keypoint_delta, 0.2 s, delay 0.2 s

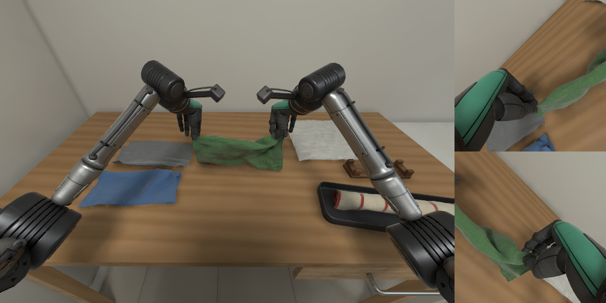R 149 322 447, 0 100 0, -13 0 99, 0, tips 16 43 122, 23 54 125, 4 52 124, -13 49 122, -28 51 109. L -95 322 454, -1 100 0, -13 -1 -99, 0, tips 13 -43 125, 19 -53 126, 4 -49 126, -13 -47 122, -28 -49 109. Base. Head 0 35. Camera 1337, 0 65 76, 100 0 0

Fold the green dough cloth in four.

R507499501500500498500500498t502519491i497486494m500495498r500501500l500500500 L500500500499500495501500504t504472488i500518493m501508496r500500500l500500500 B500500500 E500500
